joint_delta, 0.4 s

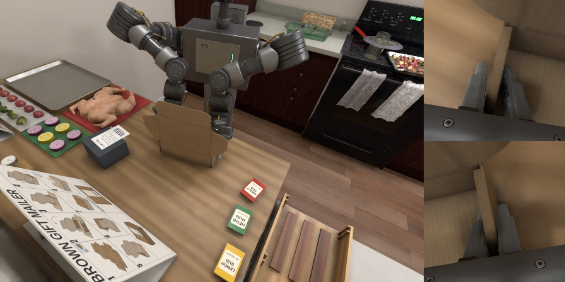R joints 118 7 -122 108 -63 -12 14, 581 -93 28, 51 -4 -86, -9 -100 0, 9. L joints 117 8 -123 107 -65 -15 1, 599 119 30, 55 10 -83, -5 -99 -15, 18. Torso joints 608. Base. Camera 1122 196 642, -69 -13 -71, -24 97 6

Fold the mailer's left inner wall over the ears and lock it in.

R501499500497500501499491 L479484484497497467520506 T499 B500500500
